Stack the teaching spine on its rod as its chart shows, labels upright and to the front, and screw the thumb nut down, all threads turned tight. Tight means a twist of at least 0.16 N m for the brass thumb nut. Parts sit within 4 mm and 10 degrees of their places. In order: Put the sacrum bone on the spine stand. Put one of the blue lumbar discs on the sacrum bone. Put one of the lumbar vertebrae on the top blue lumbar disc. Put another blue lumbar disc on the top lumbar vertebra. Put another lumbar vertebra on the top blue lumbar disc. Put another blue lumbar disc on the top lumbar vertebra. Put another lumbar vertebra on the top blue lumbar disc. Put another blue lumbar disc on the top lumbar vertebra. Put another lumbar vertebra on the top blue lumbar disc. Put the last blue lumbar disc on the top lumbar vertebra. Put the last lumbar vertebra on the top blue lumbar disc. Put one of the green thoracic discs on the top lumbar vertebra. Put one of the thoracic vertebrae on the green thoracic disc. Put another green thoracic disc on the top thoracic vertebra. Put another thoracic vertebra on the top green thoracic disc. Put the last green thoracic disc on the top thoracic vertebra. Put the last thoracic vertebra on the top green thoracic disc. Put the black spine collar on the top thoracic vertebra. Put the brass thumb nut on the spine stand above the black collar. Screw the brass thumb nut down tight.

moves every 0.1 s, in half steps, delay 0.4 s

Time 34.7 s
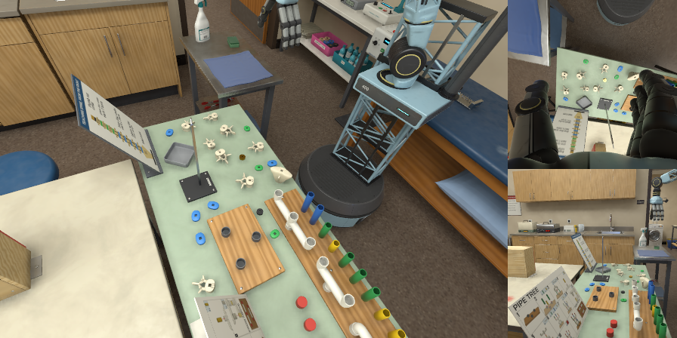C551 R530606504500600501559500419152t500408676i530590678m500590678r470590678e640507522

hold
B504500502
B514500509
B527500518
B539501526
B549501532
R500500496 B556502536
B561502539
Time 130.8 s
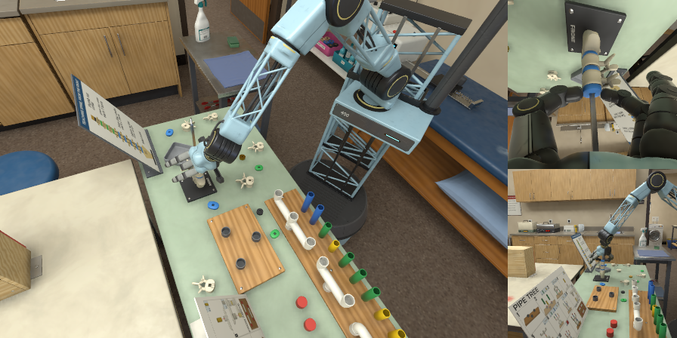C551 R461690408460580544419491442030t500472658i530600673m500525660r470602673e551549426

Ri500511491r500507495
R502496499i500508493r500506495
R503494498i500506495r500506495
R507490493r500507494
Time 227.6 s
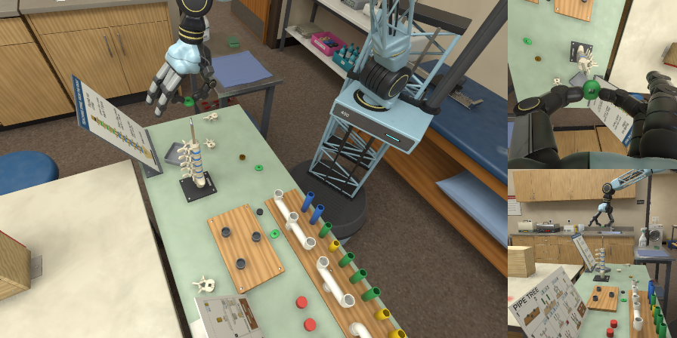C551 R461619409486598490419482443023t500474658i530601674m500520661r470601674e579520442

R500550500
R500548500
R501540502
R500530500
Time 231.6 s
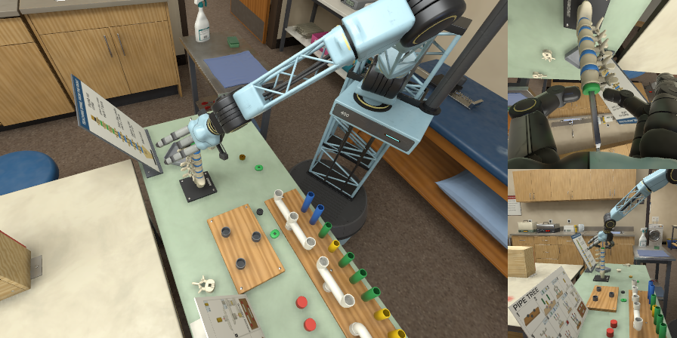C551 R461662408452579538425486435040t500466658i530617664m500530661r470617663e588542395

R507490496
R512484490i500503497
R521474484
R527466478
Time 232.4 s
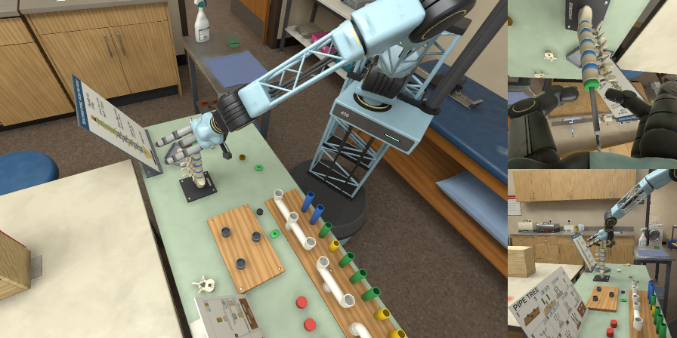C551 R466656405452579537425485435043t500465658i530622659m500532661r470624657e594539396

R467488571472500471500e434486575
R471504578471500469500e431498570
R477512579471500469500e428510562
R481518578472500471500e426520552
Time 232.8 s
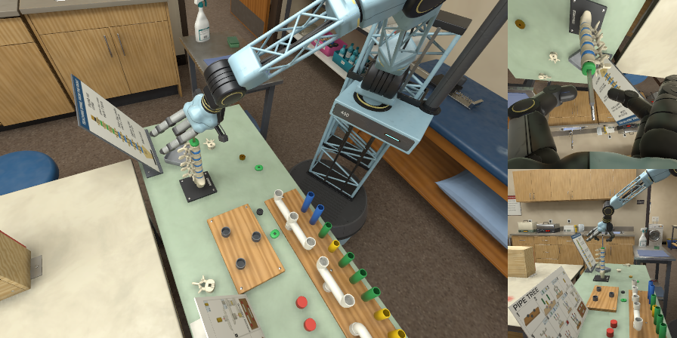C551 R461646412468592524423490437051t500462660i530622659m500537663r470624657e585531411

R482526580473500472500e428530539
R482532580476500473500e426536540
R484536586480500480500e429534552
R485546604488500489500e441526556
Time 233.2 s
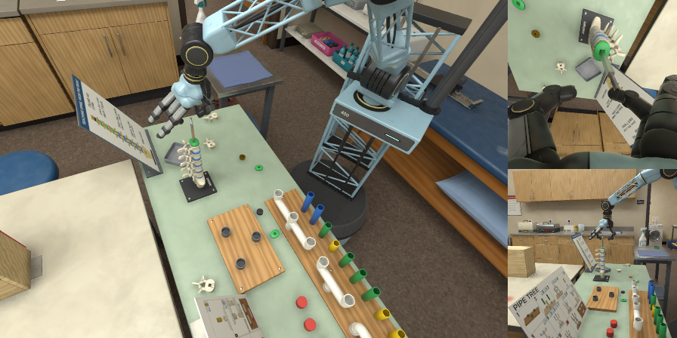C551 R457649427489599505421495438052t500462660i530622659m500537663r470624657e571533423

R490556618495496496500e449522554
R491564620498482501500e454518555
R494568617499470503500e456518561
R496564614499462503500e458520565
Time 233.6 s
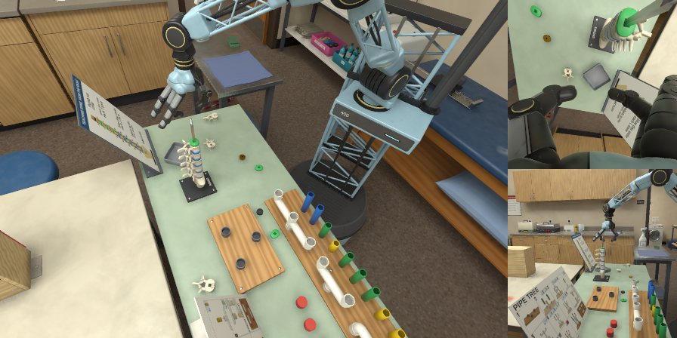C551 R454658447502600494421497438052t500462660i530622659m500537663r470624657e557540433

R499564610499456503500e460520568
R502568608499450506500e462522571
R505570606499448506500
R509572601500446504500
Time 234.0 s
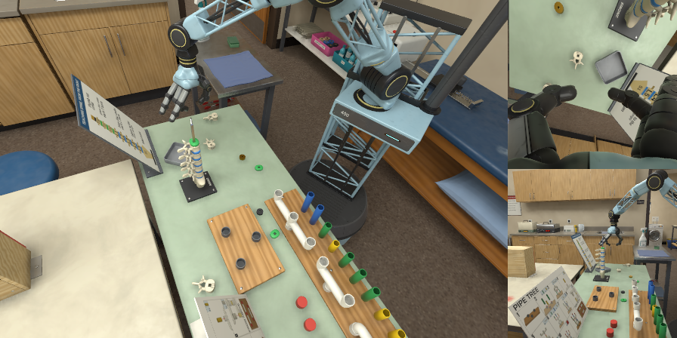C551 R453670470502600493435496424052t500462660i530622659m500537663r470624657e547544446

R512572597500446504500
R515572595499450506500
R520572587499454506500
R525570577500460504500
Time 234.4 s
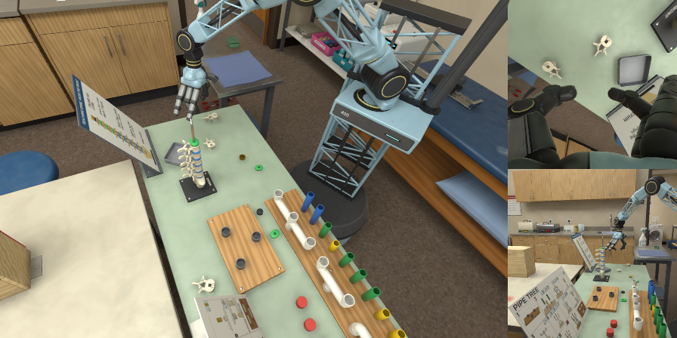C551 R454688495502600493475494403052t500462660i530622659m500537663r470624657e539550463

R528566563499466503500
R532558551499474503500e490520544
R534552538499480503500
R532540520501486502500
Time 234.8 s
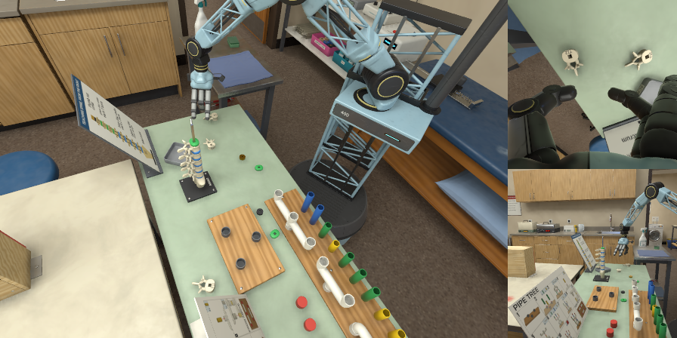C551 R458704513502600493509493401052t500462660i530622659m500537663r470624657e534556480

R526528512501492502500
R515514505
hold
R500498500500500500500
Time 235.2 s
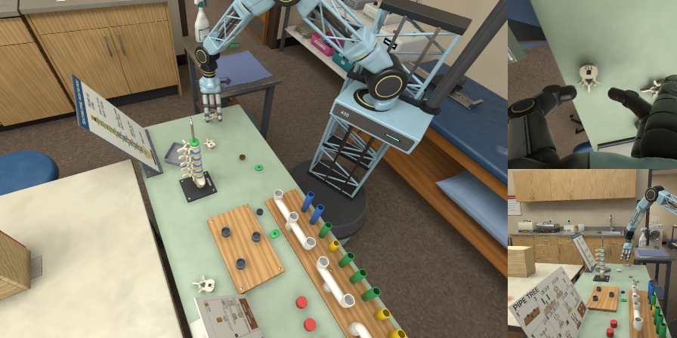C551 R464713520502600493522493403052t500462660i530622659m500537663r470624657e532560488

hold
R502506499
R501522497500498500500
R499536498
R500542500
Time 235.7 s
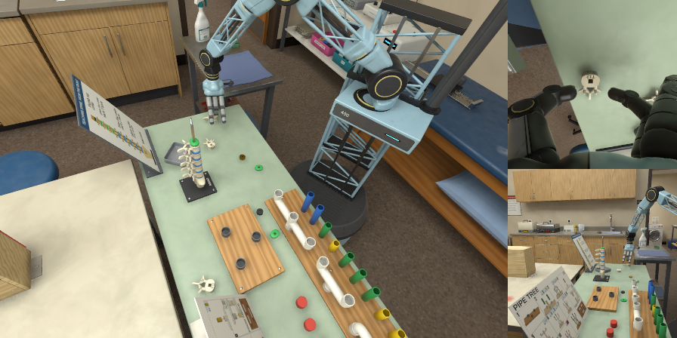C551 R466715520501600493524493403052t500462660i530622659m500537663r470624657e532560489

R500540500
R502534499
R500524500
R502516499
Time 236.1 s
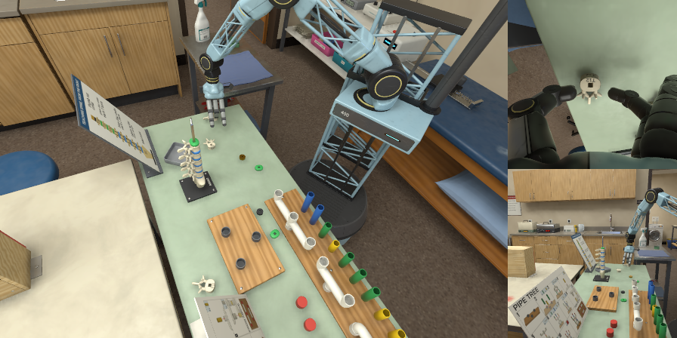C551 R466722520502600493525493403052t500462660i530622659m500537663r470624657e530564491

R501512497t500504498i500502498m500497497
R499508498t500506498m500495497
Rt500505498m500495497
Ri500503497m500496499
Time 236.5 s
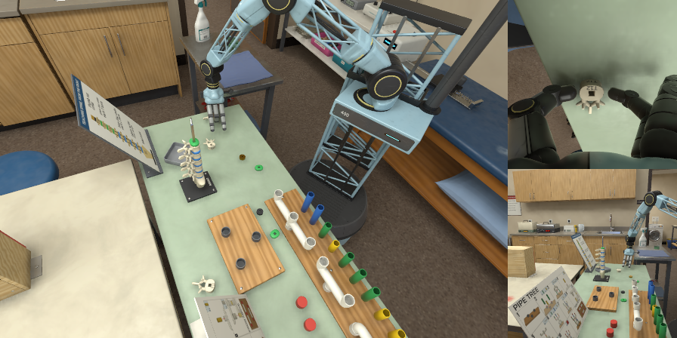C551 R466728520502600493525493403052t500462660i530622659m500537663r470624657e528568492

Rt500501499m500496499
Rm500495500
Rt500503500m500495500
Rt500503500m500499499
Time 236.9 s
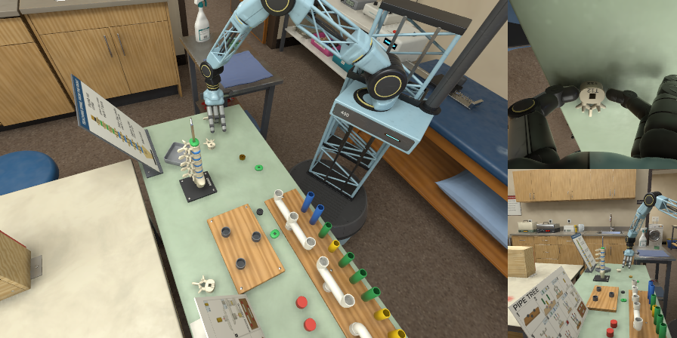C551 R466729520502600493525493403042t500467658i530621660m500532660r470624657e527569492

Rt500505499i500501499m500497498r500497503
Ri500496503m500495497r500493506
Ri500493506
Rt500504499i500492506m500494498r500492506
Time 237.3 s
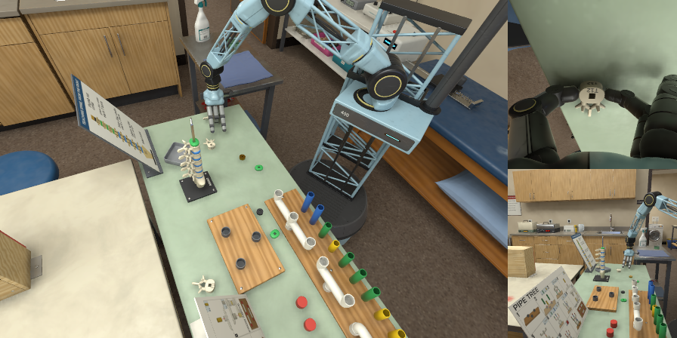C551 R466729520502600493525493403039t500468658i530621660m500530660r470624657e527569492

Ri500495504r500492506
Ri500496503r500492506
Ri500496503r500492505
R502498499i500497502r500492505
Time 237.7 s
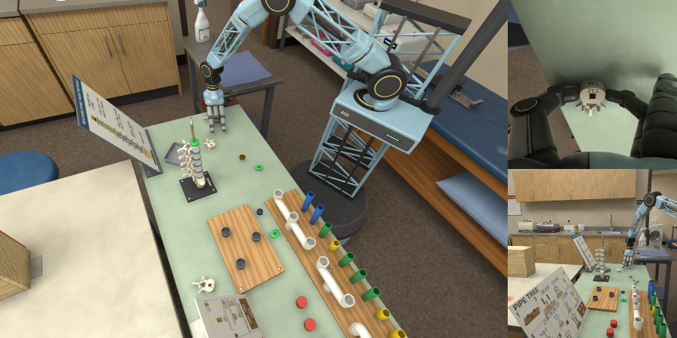C551 R466729520502600493525493403037t500468658i530612667m500529660r470616664e527569492

R502492499r500492505
R500482500r500492505
R500474500t500504498r500492504
R501466497e509480485
